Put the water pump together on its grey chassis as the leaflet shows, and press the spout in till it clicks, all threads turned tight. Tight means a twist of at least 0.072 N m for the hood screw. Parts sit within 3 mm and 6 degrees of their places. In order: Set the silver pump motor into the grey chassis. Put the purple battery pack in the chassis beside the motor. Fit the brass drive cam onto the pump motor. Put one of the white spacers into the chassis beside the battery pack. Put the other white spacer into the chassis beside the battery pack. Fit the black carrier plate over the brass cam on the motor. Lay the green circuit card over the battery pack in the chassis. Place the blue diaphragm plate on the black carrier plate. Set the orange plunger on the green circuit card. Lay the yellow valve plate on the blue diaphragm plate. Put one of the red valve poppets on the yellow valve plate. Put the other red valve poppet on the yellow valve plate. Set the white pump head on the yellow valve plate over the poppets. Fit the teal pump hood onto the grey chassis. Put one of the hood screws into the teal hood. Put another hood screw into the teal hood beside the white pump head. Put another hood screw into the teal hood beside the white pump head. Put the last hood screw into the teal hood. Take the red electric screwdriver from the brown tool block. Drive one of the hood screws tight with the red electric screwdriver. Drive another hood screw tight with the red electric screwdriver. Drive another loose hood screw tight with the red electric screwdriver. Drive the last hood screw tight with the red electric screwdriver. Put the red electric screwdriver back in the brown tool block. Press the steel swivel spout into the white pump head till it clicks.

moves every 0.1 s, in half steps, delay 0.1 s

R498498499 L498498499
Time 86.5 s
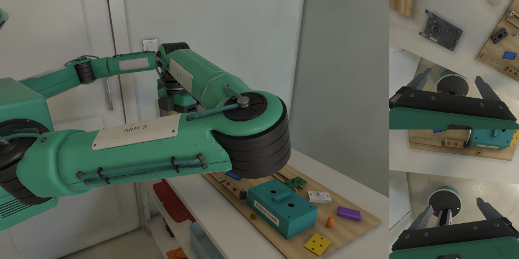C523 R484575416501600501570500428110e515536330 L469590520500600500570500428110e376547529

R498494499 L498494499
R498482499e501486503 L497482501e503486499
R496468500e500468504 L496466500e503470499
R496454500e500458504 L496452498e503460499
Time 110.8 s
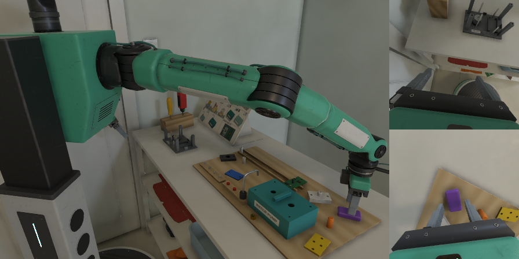C523 R616640412500600500456500410052e540537388 L405629547547585524546500411110e301619497

R498502499
R497514501500498500500
R497522501
R497522501
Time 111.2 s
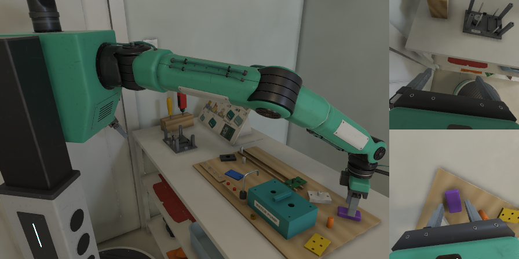C523 R616642412500600500456500410052e540538389 L405629547547585524546500411110e301619497

R498518499
hold
hold
R496496498500498500477
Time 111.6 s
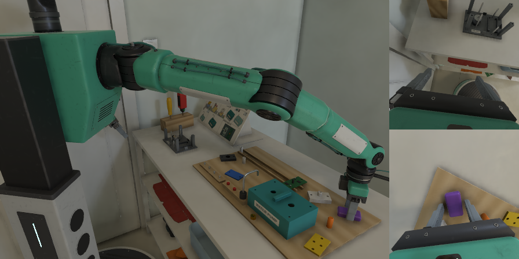C523 R617646412500600500457500410052e541540391 L405629547547585524546500411110e301619497

hold
hold
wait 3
R498498499501500498490
hold
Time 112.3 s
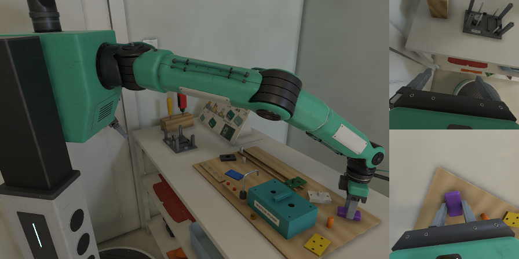C523 R616646412500600500457500410037e541540391 L405629547547585524546500411110e301619497

R498486499
R496466498500502500500e495488487
R475450517500498500500e485472469
R442444549500494500500e479462458
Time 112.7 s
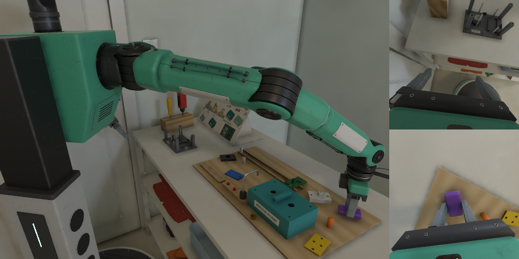C523 R617643412500600500457500410037e540539389 L405629547547585524546500411110e301619497

R414454578500490500500e476460459
R400470594500488500500e485468474
R395484600501484503500e492476488
R392490601501482503500e498482499 Le501496498
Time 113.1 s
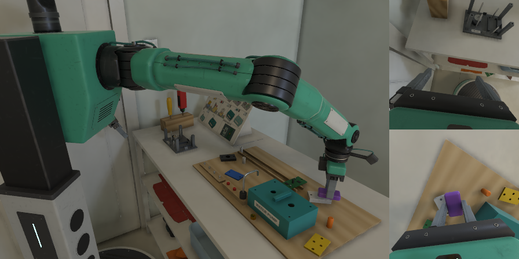C523 R602634426501600499463500407037e536530381 L405629547547585524546500411110e301619497

R392490601501480503500e505486509
R391488601502478501500e508490512
R391486601502478501500e515496522
R393486600501478503500e522500534
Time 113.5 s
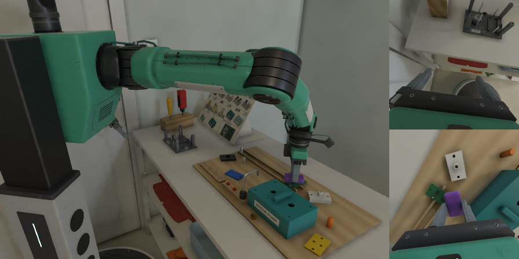C523 R580632447501600500476500403037e536527382 L405630547546585524546500411110e301620497

R393488600501476503500e527502542
R393488600500474500500e530508550
R393486600500474500500e534512563
R392484601500474500500e538514573
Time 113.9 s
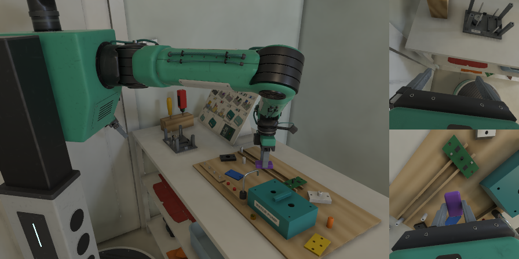C523 R558630468500600500493500400037e541527390 L405629547546585524546500411110e301619496

R394486598499476502500e539514587
R393486600502476501500e537516599
R393488600502476501500
R393486600502476501500
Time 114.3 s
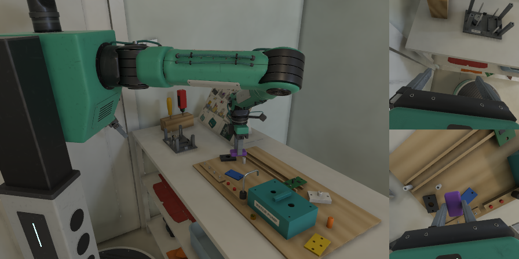C523 R536627489500600500511500401037e549530407 L405629547547585524546500411110e301619497

R394486598499476502500
R394486598500476500500
R393486600500478500500e504514650
R393486600500480500500e494506654
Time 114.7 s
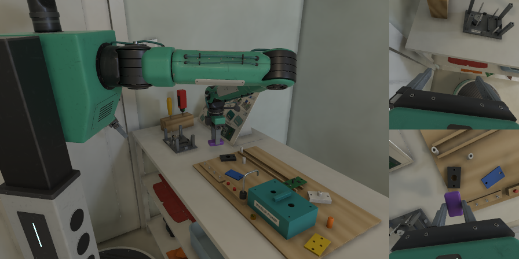C523 R514625510500600500528500404037e554534434 L405629547546585524546500411110e301619497

R393486600502482501500
R394488598502484501500
R398502593500486500500
R404526589500488500500
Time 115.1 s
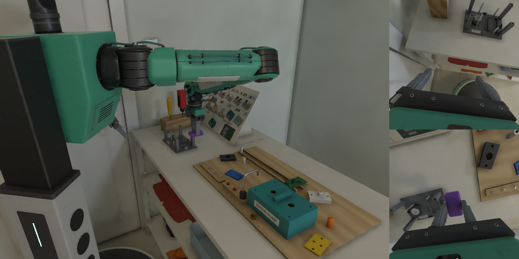C523 R492623531500600500541500409037e550535466 L405629547547585524546500411110e301620497

R428554565502492501500
R461574533
R491570507
R499550497e487522514
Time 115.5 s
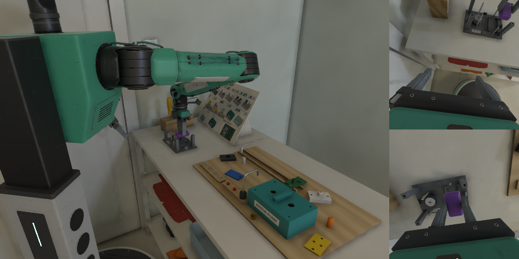C523 R477633545500600499546499411037e541542487 L405629547547585524546500411110e302620497

R502526496e492508509
R501510498
hold
hold
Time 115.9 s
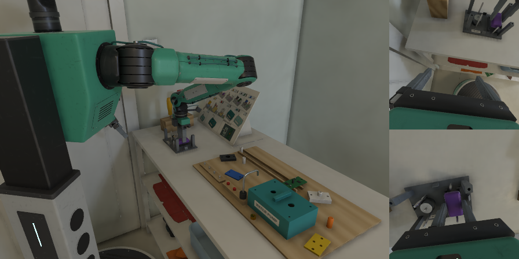C523 R477640545500600500546500411037e539545489 L405629547547585524546500411110e301619496

hold
R499500497
R499504497
R499508497
R501508498
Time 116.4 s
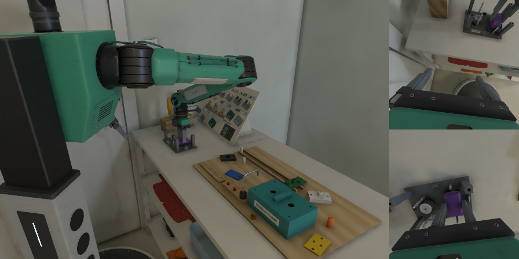C523 R478641545500600500546500411037e539545488 L405629547547585524546500411110e301619496

R499508497
R499508497
R499510497500498500500
R499512497
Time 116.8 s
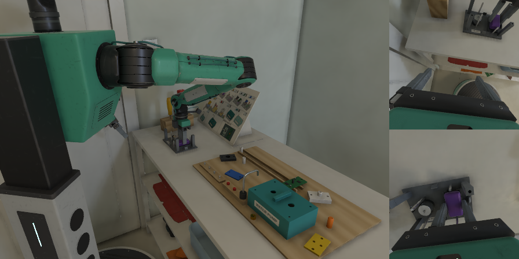C523 R478642545500600500546500411037e539546489 L405629547547585524546500411110e301619496

R498498499500500500500
R498498499499500502500
hold
hold
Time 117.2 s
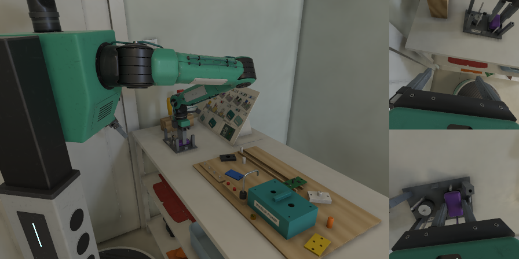C523 R478643545501600500546500411037e539546489 L405630547547585524546500411110e301619497

hold
R499498497
R499496497
R499492497
R499486497
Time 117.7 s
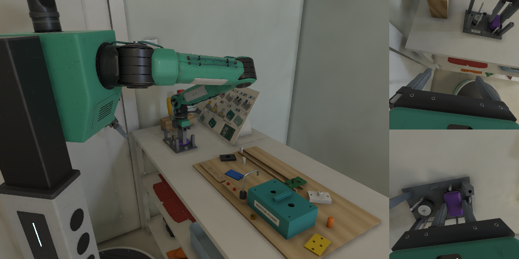C523 R478642545500600500546500411037e539546489 L405629547547585524546500411110e301619497

R498486499
hold
hold
hold
R497500497
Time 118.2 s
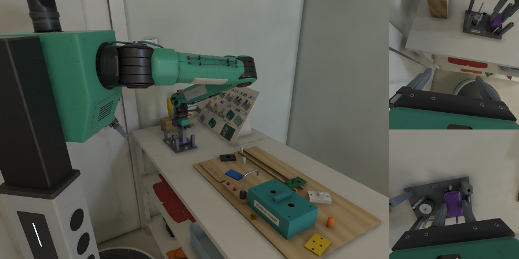C523 R478641545500600500546500411037e539545488 L405629547547585524546500411110e301619496

R497504497
R496506498
R496506498
R498506499
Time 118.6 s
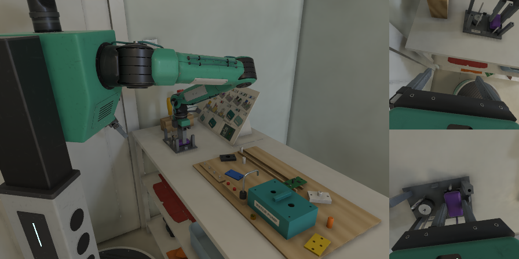C523 R477642545500600500546500411037e539546489 L405629547547585524546500411110e301619496

R499508497
R499508497
R498508499
R500506500
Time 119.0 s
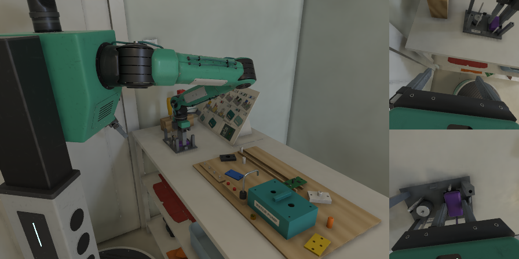C523 R477644544500600500546500411037e539547489 L405629547547585524546500411110e301619496

R498506499
R498504499
R498504499500500500500
hold
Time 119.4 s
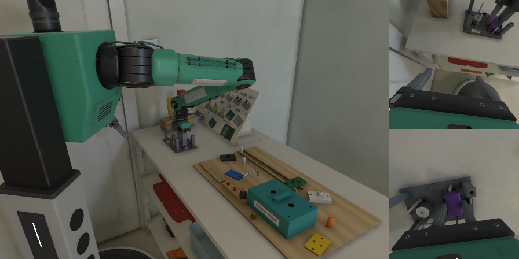C523 R477645545500600500546500411037e538547489 L405629547547585524546500411110e301619496

R499504497
hold
R498498499500500500500
hold
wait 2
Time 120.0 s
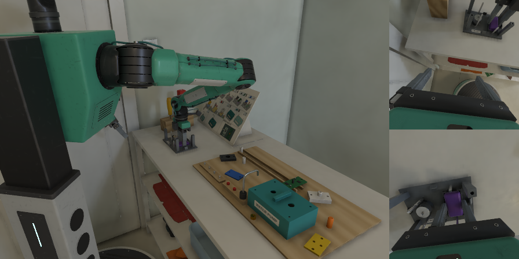C523 R477645545499600500546500411037e538548489 L405629547547585524546500411110e301619497

R499498497500500500510
R499498497500500500506
hold
R498486499
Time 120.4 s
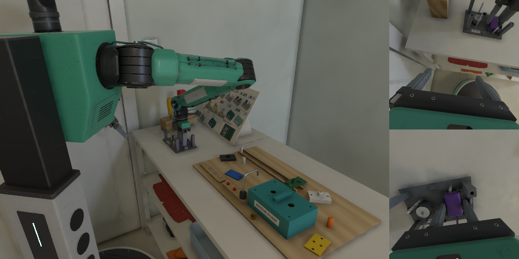C523 R477645545499600500546500411043e538548489 L405629547547585524546500411110e301619497

R499468497501500498500
R503436484
R507408464
R515420426500498500500
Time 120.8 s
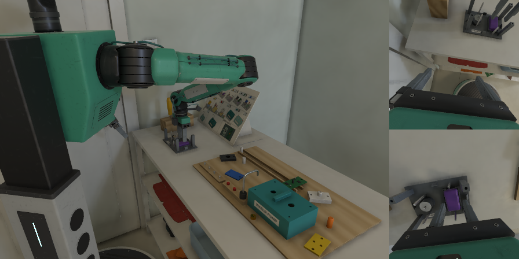C523 R478636543500600500546500411043e540545487 L405629547547585524546500411110e301619496

R523456388501496498500
R531490363501494498500e541484391
R532504357502494496489
R531510359502492496500
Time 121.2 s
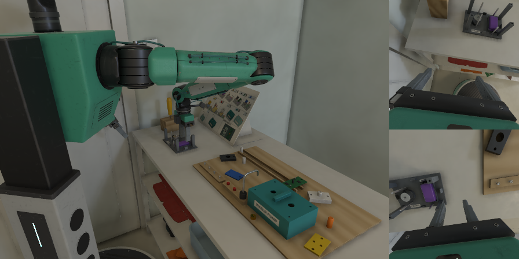C523 R484628520501600501549501413043e549539468 L405629547547585524546500411110e301619496

R530510356500492496500
R536510358500492496500
R540510363502492496500
R546510365502492496500
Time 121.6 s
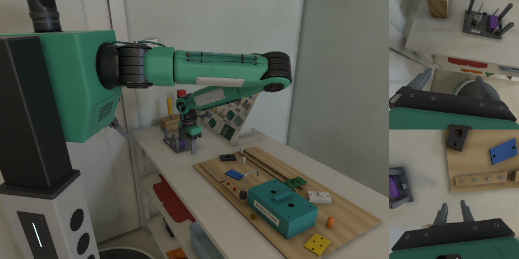C523 R491631491504600503554500416032e554537440 L405629547547585524546500411110e301619497

R551510367502492495500
R559510371502490495500e454444330
R566508374502490495500
R571508378503492497500
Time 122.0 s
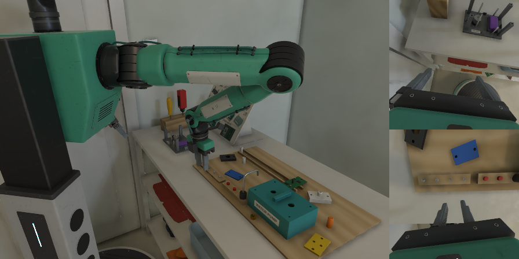C523 R503633464507600505560500420032e548527405 L405629547547585524546500411110e301619497

R576510376503492497500
R579510379504492495500e426416413
R582508383502494495500e438424442
R583508385502494496500e453434468
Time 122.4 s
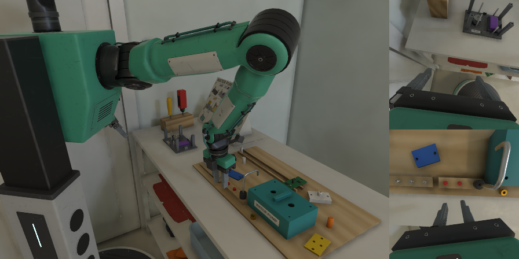C523 R519636439509599509564501424032e532511380 L405629547547585524546500411110e301619497

R580508387502494496500e472440494
R573510399e490452509
R558510416501498498500e499474513
R537516446501498498500
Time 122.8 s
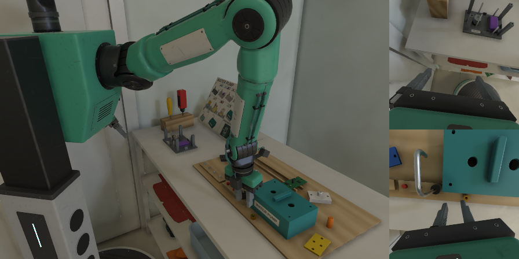C523 R536638417510599510567500426032e526498377 L405629547547585524546500411110e301619497

R516524472
R504520491
hold
hold
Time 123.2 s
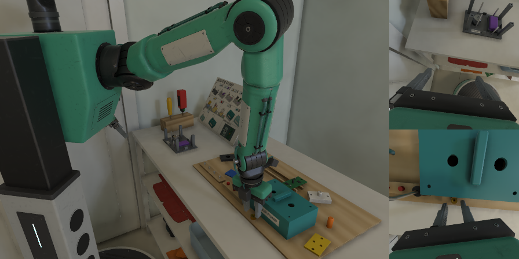C523 R539642411511599510568500426032e527499377 L405629547547585524546500411110e301619497

hold
R499512502
R503524503
R505528502
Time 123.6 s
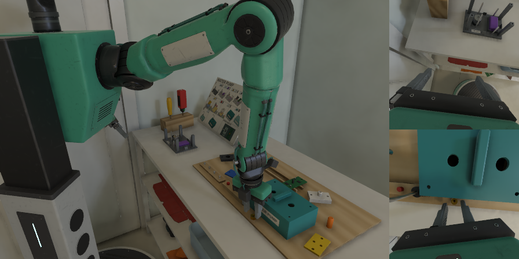C523 R540644412511599510568500426032e527501377 L405629547547585524546500411110e301619497

R504520502
hold
R498500499
hold
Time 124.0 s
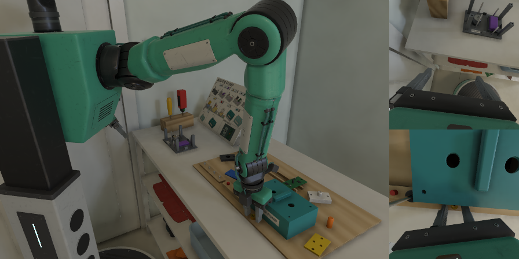C523 R540648412511599510568500426032e529505377 L405629547547585524546500411110e301619497

R499500497500500500468
hold
R498498499
hold
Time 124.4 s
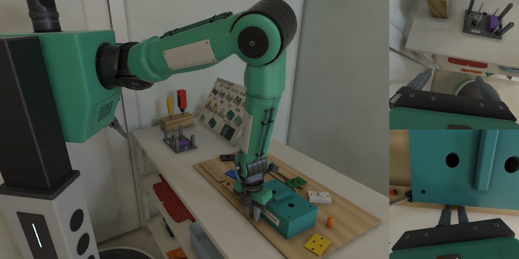C523 R540648412511599510568500426016e529505377 L405629547547585524546500411110e301619497

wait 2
R498478499
R498452499
R497414497
R496386500
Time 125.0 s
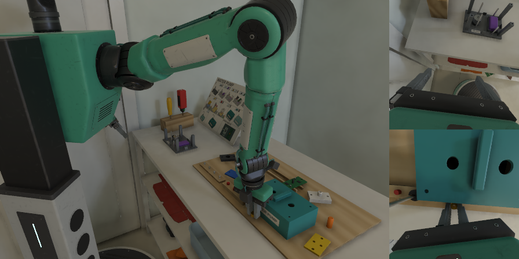C523 R541643412511599510568500426016e528501378 L405629547547585524546500411110e301619497

R494372513
R489376535
R478414575502502501500
R465458611502504501500
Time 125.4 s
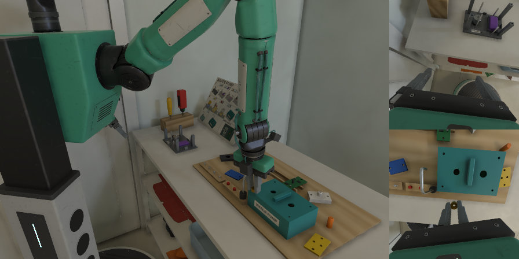C523 R539619415511599509568500426016e522474391 L405629547547585524546500411110e301619497

R458492630502506501500
R457506634503506499500
R459512635503506499500
R459512635500506500500
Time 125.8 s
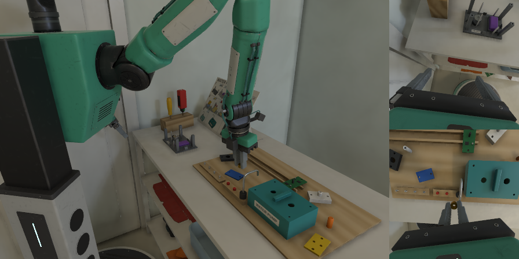C523 R532615440511599509565500424016e526477394 L405629547547585524546500411110e301619497

R457512634500506500500
R457512634500506500500
R457512634503506499500e569632563
R457512634503508499500
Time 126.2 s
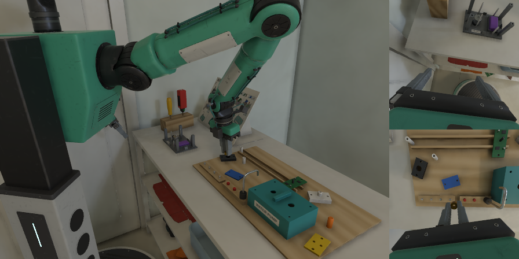C523 R523617468511599509561500421016e541498401 L405629547547585524546500411110e301619497

R458512632501508498500
R456512631500508500500
R453512632500506500500
R451512632500506500500
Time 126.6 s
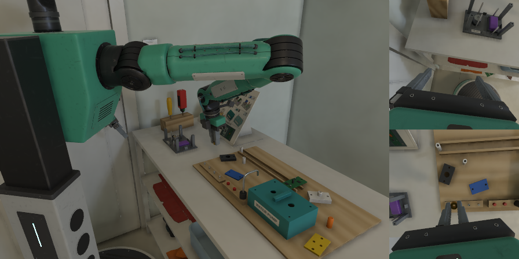C523 R515620496512599508557500418016e552527419 L405629547546585524546500411110e301619497

R448512630503508499500
R441510625503508499500e479604628
R430510620501506498500e468592634
R421512616501506498500
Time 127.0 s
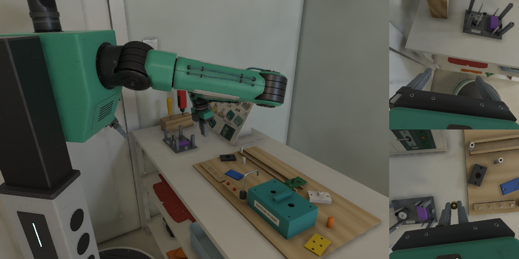C523 R504623523512599508552500414016e551553445 L405629547546585524546500411110e301619497

R410512607503506499500
R403512597503504499500
R398510589503504499500
R399514582500504500500
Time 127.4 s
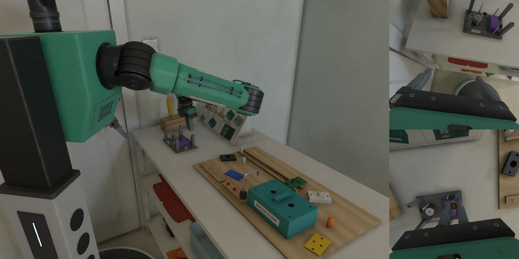C523 R487626546513599508548500412016e540568472 L405629547546585524546500411110e301619497

R419528565
R444542543502502501500
R472542518
R489534504
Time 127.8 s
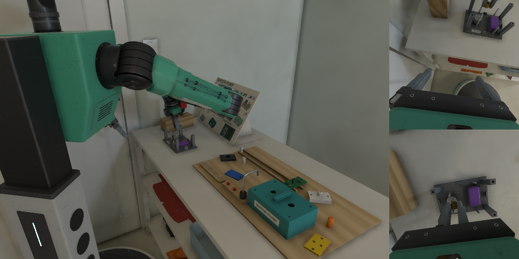C523 R470632561513599507546500411016e526577489 L405629547547585524546500411110e301619497

R501518498
hold
hold
hold
